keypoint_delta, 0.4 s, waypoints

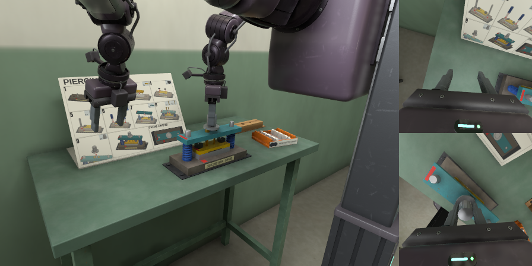R 49 243 811, -1 100 0, 9 0 100, 32. L -230 208 631, -25 94 24, 68 -1 74, 60. Base. Camera 391, 1 34 94, 100 -4 0

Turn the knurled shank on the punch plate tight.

R500500499489499541513500461 L500500500 B500500500
